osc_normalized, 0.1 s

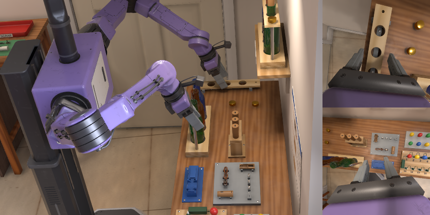R 445 -146 252, 42 9 -91, 21 -98 0, 44. L 531 371 43, 40 -3 -91, -5 -100 0, 70. Base. Camera 552 -1442 1288, -13 79 -60, 99 6 -13

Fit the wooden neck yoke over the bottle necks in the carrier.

[0.000, 0.000, 0.000, 0.000, 0.000, 0.000, 0.07, 0.013, 0.003, -0.033, 0.000, 0.000, 0.000, -0.49, 0.000, 0.000, 0.000]
